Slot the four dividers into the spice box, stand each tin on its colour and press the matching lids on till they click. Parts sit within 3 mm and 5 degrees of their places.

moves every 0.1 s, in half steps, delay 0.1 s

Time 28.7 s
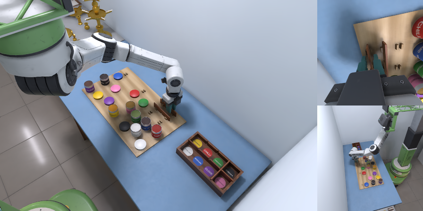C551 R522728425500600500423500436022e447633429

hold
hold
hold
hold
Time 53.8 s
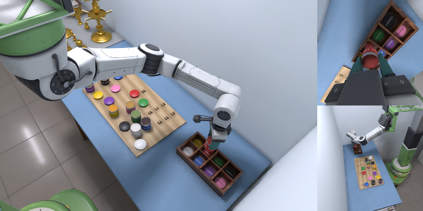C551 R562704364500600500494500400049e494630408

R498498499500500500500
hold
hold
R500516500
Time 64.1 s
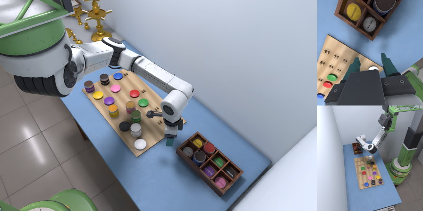C551 R515708372501600500493500400064e456636426

R404514550
R404514550
R405514551
R412514547
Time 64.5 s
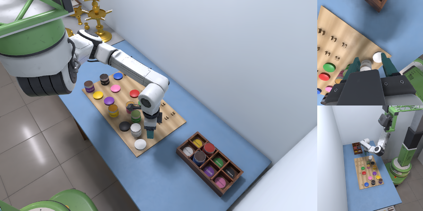C551 R494711383501600500493500400064e433631431

R420512542
R441508532e440468501
R464504521
R484502510
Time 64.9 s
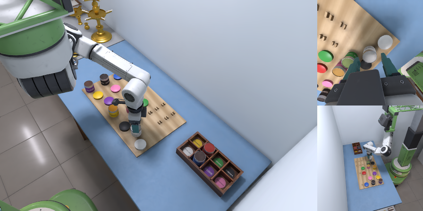C551 R479713391500600500493500400064e414624431

hold
hold
hold
R501514498
R500530496
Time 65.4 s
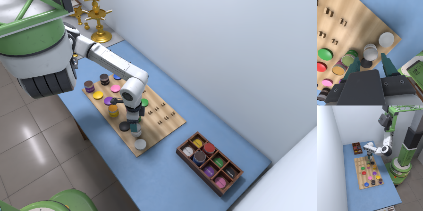C551 R478714392500600500493500400064e412623431

R499538497
R500538500500500500476
R500526500
R501512498
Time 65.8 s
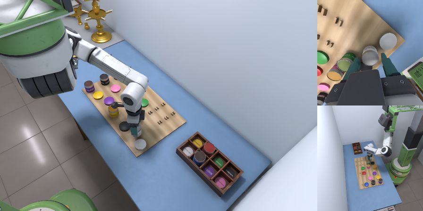C551 R478721392500600500493500400064e413627430

R501504498
hold
hold
R503488499
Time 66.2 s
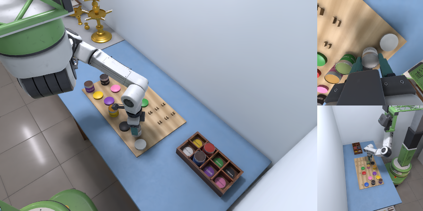C551 R478722391500600500493500400049e413628429

R511474496
R533460487
R556452475
R576454465
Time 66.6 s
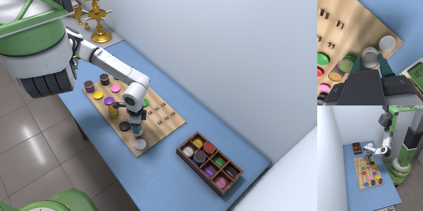C551 R481718390500600500493500400048e416627430

R589464460
R597474459e605522497
R597480457e609520489
R598482456e608518482
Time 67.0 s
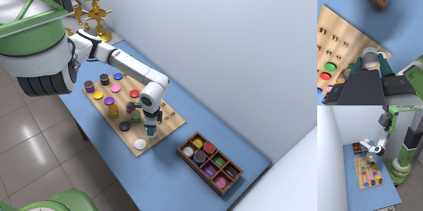C551 R499710382500600500493500400048e435631431

R600482456e604516476
R599484458e601512473
R597484459e599506469
R592484459e591502466
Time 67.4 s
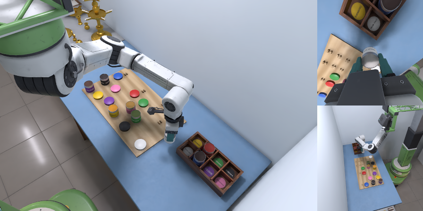C551 R520706373499600500493500400048e458635426

R581486463e580496467
R559490473
R538492485
R517496492
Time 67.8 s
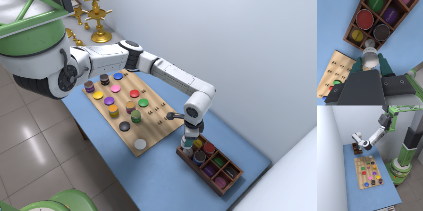C551 R537704366499600500493500400048e475634419

hold
hold
hold
R502514501
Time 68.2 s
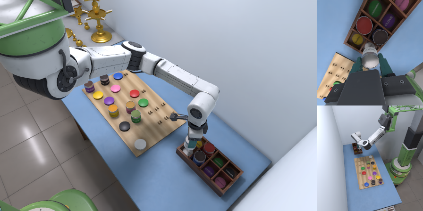C551 R539703365500600500493500400048e477634418

R501530503
R500542500
R500544500
R498546499
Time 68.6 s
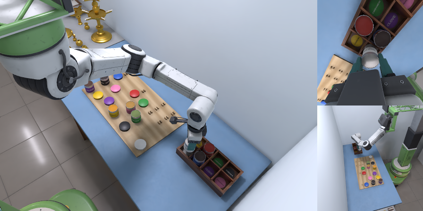C551 R540710365500600500493500400048e476637417

R499544502
R500530500
R500516500500500500516
hold
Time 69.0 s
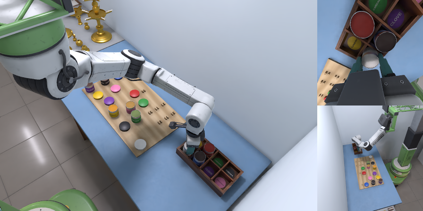C551 R540718365500600500493500400048e475641414

hold
hold
hold
hold
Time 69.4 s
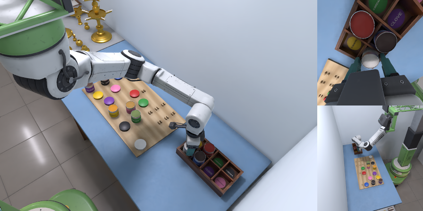C551 R540719365500600500493500400063e475641414

hold
hold
R500486500
R497468501e503482512
R487442509500502500500e493468525
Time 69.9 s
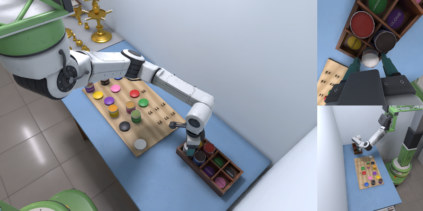C551 R540717365500600500493500400064e475641414

R473428520e476464537
R445444541500504500500e446470545
R423474556500508500500e417478549
R411498567500510500500e399484545
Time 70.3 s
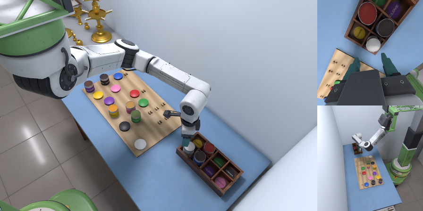C551 R531705371500600500490500400064e470634422

R409512567500510500500e394484538
R409516567499508502500e392482531
R409516567499508502500e393478525
R410516568500508500500e394474519
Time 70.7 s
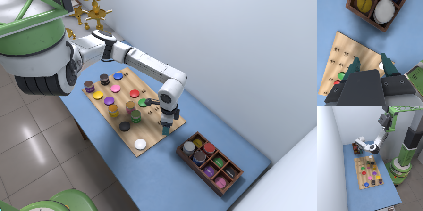C551 R512707386500600500484500401064e447631430

R409516567500508500500
R409516567499508502500
R410516568501508503500
R415516564502508501500
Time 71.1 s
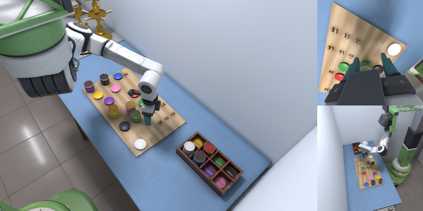C551 R493711400500600500478500402064e424625433

R422514558500508500500
R442510543500506500500e445470494
R465506528500504500500
R483502512
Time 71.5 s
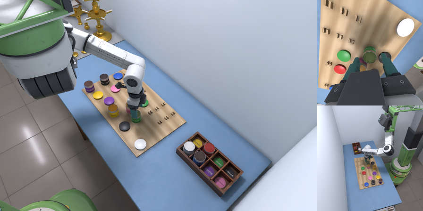C551 R478713411500600500473500404064e407618431

hold
hold
hold
hold
R501516498
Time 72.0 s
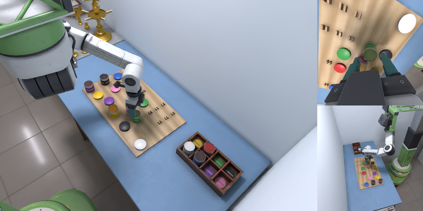C551 R477714412500600500472500404064e405617431

R501530498
R501538498
R500538500500500500476
R500528500
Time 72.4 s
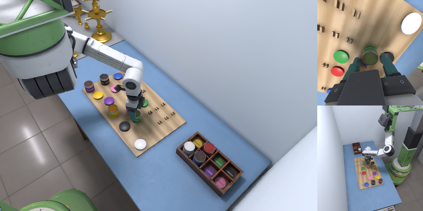C551 R477720412500600500472500404064e406620430

R500512500
R500504500
hold
hold
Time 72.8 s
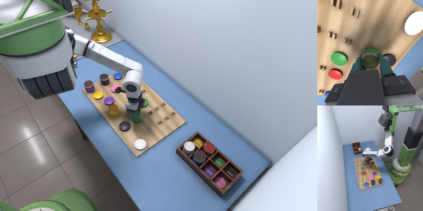C551 R477723412500600500473500404049e407623430

hold
R504488497
R510474494
R531456481500498500500
R554448466500496500500
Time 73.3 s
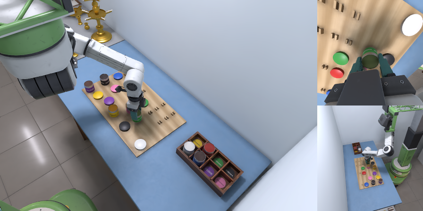C551 R479719411500600500473500404049e407622430

R573454453500496500500
R584464444500494500500
R589472442500494500500e600520507
R592476441500494500500
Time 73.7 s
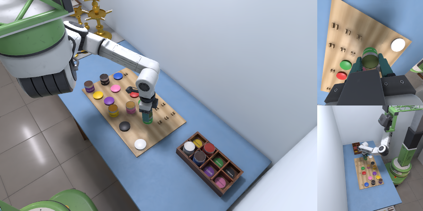C551 R495710401500600500476500403049e420624433

R593480442500494500500
R593482440500494500500
R592482441501494498500
R592482441501494498500e606512477
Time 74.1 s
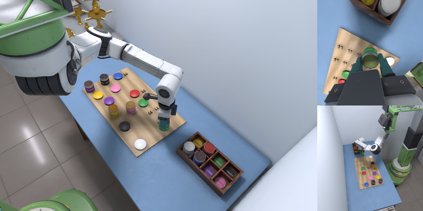C551 R512707390499600500480500402049e443628432

R592482441500494500500e606506472
R593480440500496500500e603504464
R593480440499496497500e599502458
R592482441501494498500e596498455
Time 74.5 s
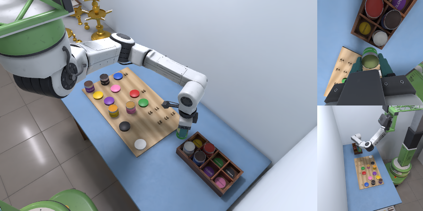C551 R534702376499600500484500401049e466630426

R592482441500494500500e595496449
R593482442500494500500e591492443
R593486442501494498500e586490439
R592490441501494498500e582490435
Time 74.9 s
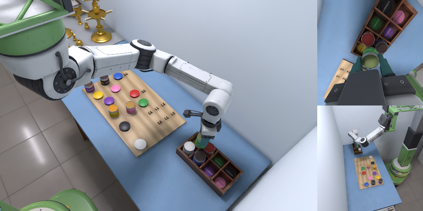C551 R551699365499600500488500401049e486630415

R585504445499494497500e572494432
R575516454
R549524470501498498500
R524526487
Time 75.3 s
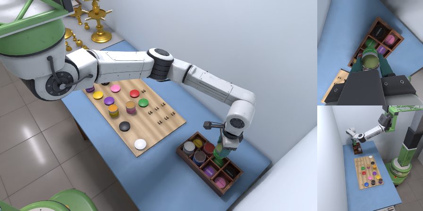C551 R571700352499600500492500400049e502628400

R507516499
hold
hold
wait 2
R497516501
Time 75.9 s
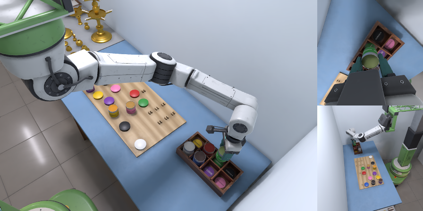C551 R572703352500600500493500400049e504630396

R497532501
R498542499
R500542500
R500546500
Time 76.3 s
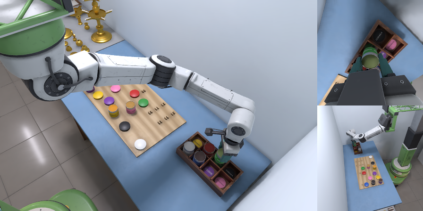C551 R572709352500600500493500400049e504632395

R500544500
R500530500
R500516500500500500515
hold
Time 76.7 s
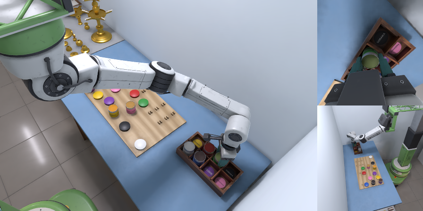C551 R572718352500600500493500400049e503636392

hold
hold
hold
hold
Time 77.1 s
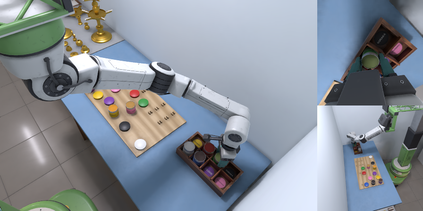C551 R572719352500600500493500400057e503637391

hold
hold
R500486500e503488508
R497468501e500482518
R489440510e492474536
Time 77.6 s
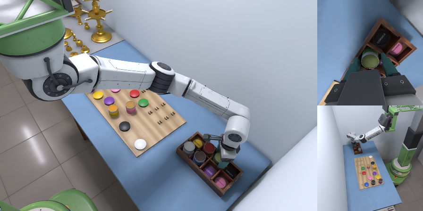C551 R572718352500600500493500400064e503636392

R471426519e478472552
R445440541e454482569
R423470556e433496577
R411494567e418506576
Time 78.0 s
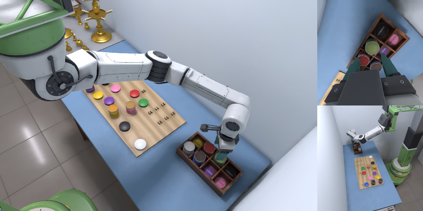C551 R568706355500600500493500400064e499631402

R407504567e409508570
R407510567e404510563
R407510567e402506558
R407512567e401502551
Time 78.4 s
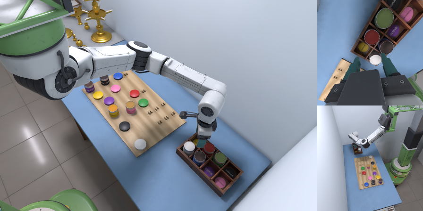C551 R547705370500600500493500400064e480633417

R409512567e399496545
R409510567e395492539
R407510567e393490534
R407510567e392486528
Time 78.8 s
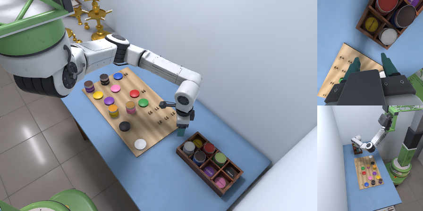C551 R527707384500600500493500400064e458632427

R409510567e392482522
R409510567e391480515
R407510567e394474510
R407510567
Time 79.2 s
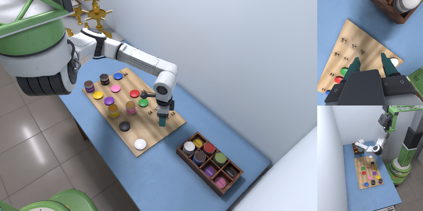C551 R507710399500600500493500400064e434629432

R409510567
R409510567
R409508566
R413508563
